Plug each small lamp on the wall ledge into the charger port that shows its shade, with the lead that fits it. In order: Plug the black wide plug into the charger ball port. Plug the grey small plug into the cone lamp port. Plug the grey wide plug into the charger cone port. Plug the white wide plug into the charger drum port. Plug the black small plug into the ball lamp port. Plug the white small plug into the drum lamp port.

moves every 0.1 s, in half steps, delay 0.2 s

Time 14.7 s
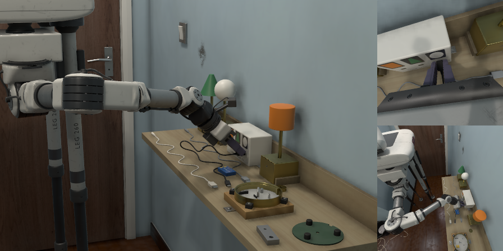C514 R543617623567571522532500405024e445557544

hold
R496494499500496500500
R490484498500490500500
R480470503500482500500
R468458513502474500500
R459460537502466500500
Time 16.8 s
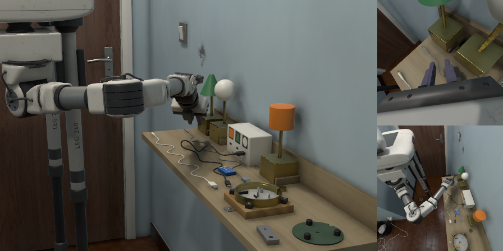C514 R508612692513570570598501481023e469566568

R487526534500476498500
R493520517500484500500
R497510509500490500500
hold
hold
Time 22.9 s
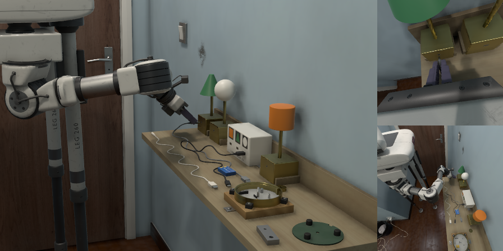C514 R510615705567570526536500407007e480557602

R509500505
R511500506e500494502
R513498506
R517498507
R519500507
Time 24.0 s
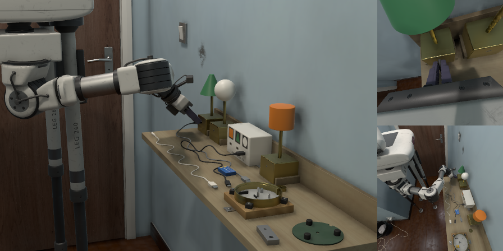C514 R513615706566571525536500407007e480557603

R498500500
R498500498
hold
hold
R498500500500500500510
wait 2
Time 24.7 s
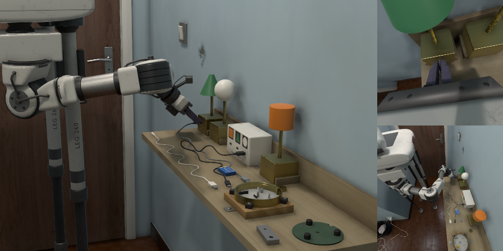C514 R513615706567570526536500407007e480557603

hold
hold
hold
R498494498500502500500
R491484495500508500500
R486470486500518500500
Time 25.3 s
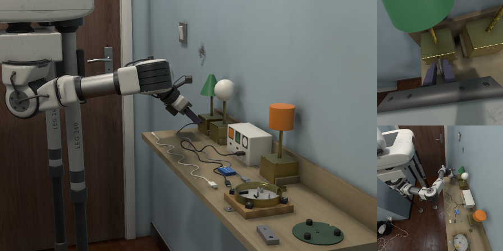C514 R513615706567570525535500406017e480557603

R482458472500528500500
R492462447498536500500
R510480418498536500500
R526498395500536500503e488488445
R535504387500536500500e484490438
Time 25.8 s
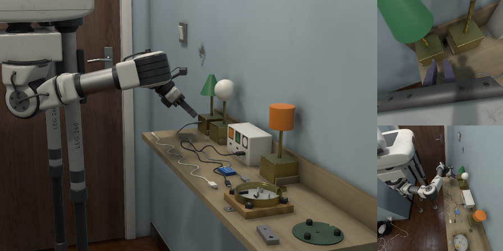C514 R511607696571570508512500401017e479552602

R537506387500536500500
R535508387498536500500
R535508385498536500505
R535508385500536500500
R535506385500538500500
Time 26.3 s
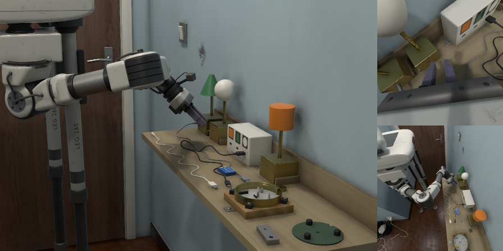C514 R520608666570570485480500402022e474551586

R533506388500538500500
R533506388498536500500
R533506388498536500500e477498457
R533506388500536500503e476496459
R533506388500536500500
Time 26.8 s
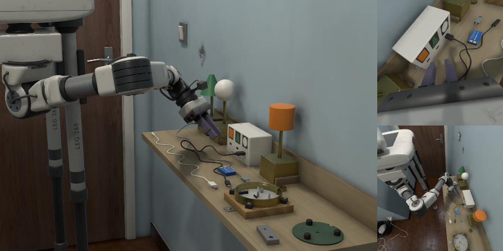C514 R528610636562570463449500414022e468552572

R531508388500536500504
R531506388500536500500
R530508392500536500500
R529510396498536500500
R525518411498534500500
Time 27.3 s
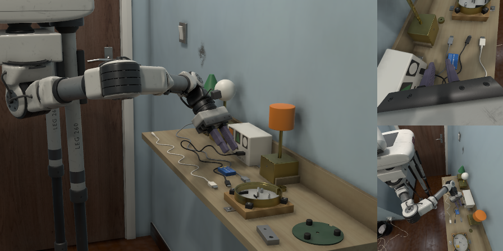C514 R536612607546570446424500435026e463553563

R517526437500530500500
R508528462500524498500
R505520483500518498500
R503510493500510500500
R502504498
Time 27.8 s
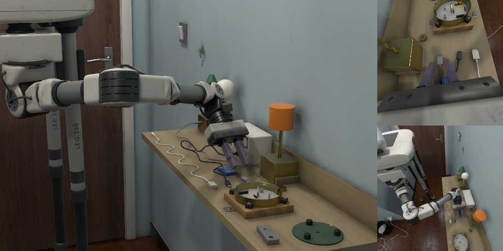C514 R540617592532569436410500456026e464558562

hold
hold
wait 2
R507510493500504500500
R512520486500506500500
R516528483500506500500
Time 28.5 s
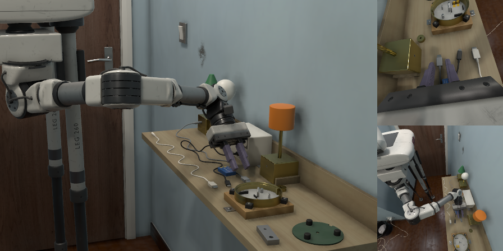C514 R540619591530570435409500458026e464559563

R514530484500506500500
R508526489
R503518495
R502514498500500500473
hold
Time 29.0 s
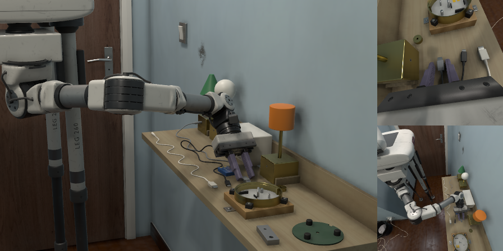C514 R543624588527569433408500462027e466562564

R502516498
hold
hold
hold
hold
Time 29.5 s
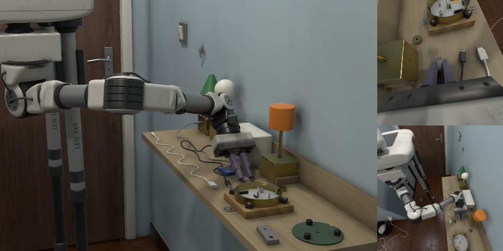C514 R542624588527569432407499462016e466562564

hold
R506500499504492499500
R508480501504486499500
R506450501502478500500
R501426506500472500500
R496430515500466498500
R493448523500464498500
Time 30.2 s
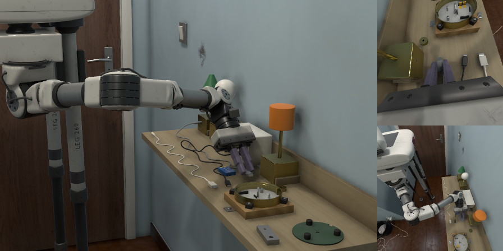C514 R544613588538570439415500447016e461556560

R489468532500462500500
R485482537500462500500
R482494541500462500500
R482502543500462500500
R481506545500462500500e479492483
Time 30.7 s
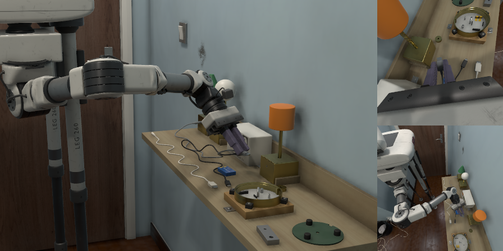C514 R541607596555569454435500424016e454550554

R479506546500462500500
R479506546500462500500
R479508546500462500500
R479508546500462500500
R479506546502462500500
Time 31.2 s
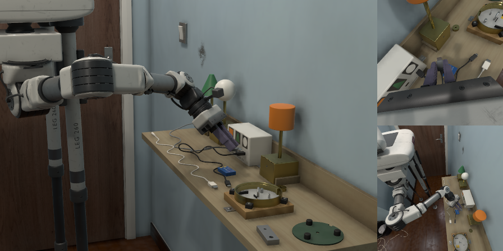C514 R536609608567569474465500406016e448549549

R477506546502462500500
R477506546500462500500
R477508548500462500500e484502486
R479508548500462500500e486502488
R487512547500462498500e491506491
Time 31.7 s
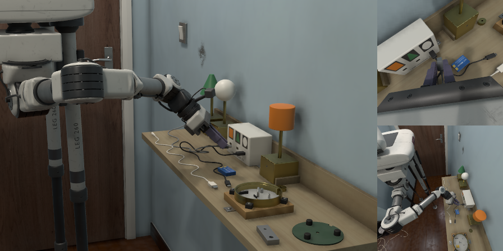C514 R530610621572570499499500400016e444551544

R497516545502462500500
R512522537502468500500
R523522529500476500500
R525522520500482500500
R522516513500488500500
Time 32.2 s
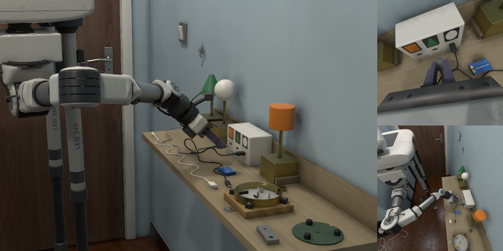C514 R531616632569570521530500405016e444554544

R513508504
hold
hold
hold
hold
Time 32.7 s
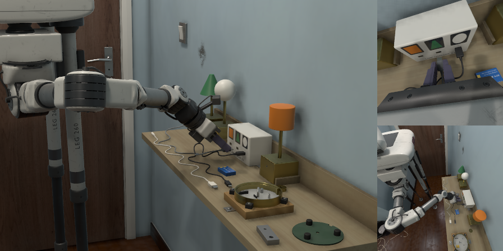C514 R534617633568570524533500406016e446556545

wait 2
R506498501500498500500
R513498504
R515500504500498500500
R510500502
R508500501
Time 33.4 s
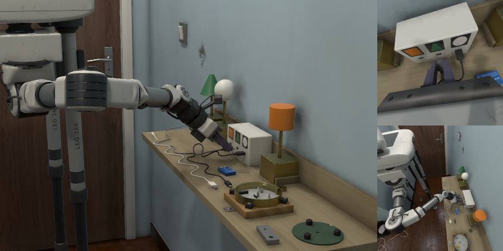C514 R536617633568570525534500406016e447556546

R507500503
R509500505e505494503
R509500505
R513500504
R517500505
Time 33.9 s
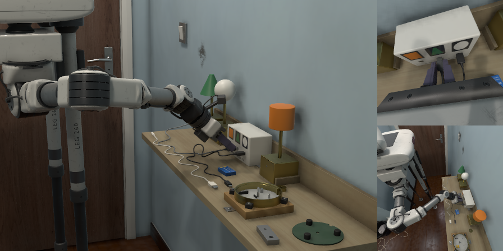C514 R538617634567570525535500406016e448555547

R521500507
R524500509
R521500507
hold
hold
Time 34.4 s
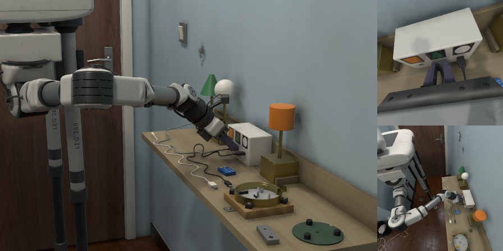C514 R539617634566571524534500406016e450555548

hold
hold
R509500503
R500500500
R498500498
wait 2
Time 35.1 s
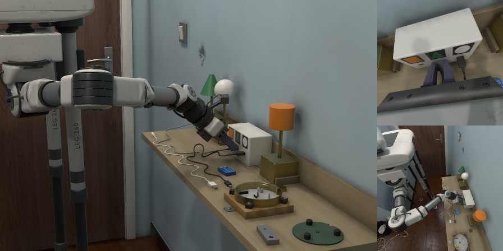C514 R539617634567570524534500406016e449556548

R498500500500500500510
hold
hold
hold
hold
hold
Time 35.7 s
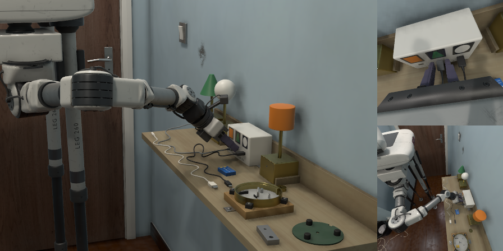C514 R539617634568570524534500406026e449556547

R498494498500502500500
R493484495500508500500
R484474488500518500500
R477464479500528500500e490470500
R475464469500534502500
R478476461500538502500
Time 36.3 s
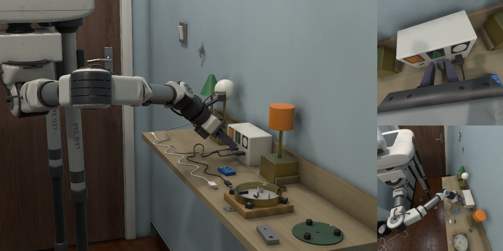C514 R537613633570569519526500403026e448553547

R481490454500538502500
R483500452500538502500
R484504450500538502500
R486506450500538502500
R486504450500540500500e503488508
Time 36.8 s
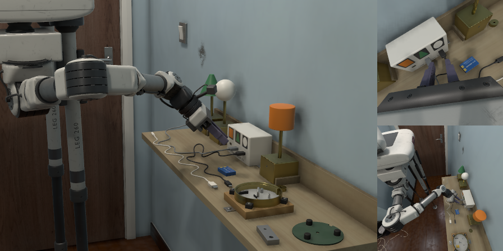C514 R531609620571570493489501401026e446549547

R484504450498540500500
R483504452498538502500
R485504452500538502500
R485504452500538502500
R483504452500538502500
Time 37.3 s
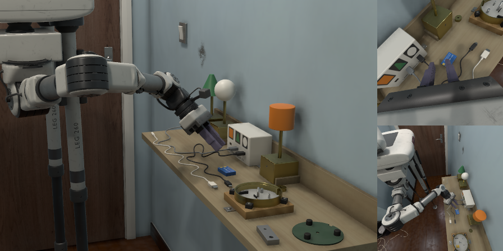C514 R527610609565570471459501409026e447547548

R481504452500538502500
R481506452500540502500
R483506452500540502500
R483506452500538502500
R483508452500538502500
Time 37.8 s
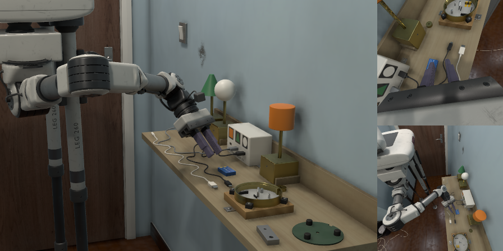C514 R522611596550571451430501429026e448548549

R483512454500538500500
R488518459500536500500
R493522467498532502500
R496522476500526502500
R498518486500518500500
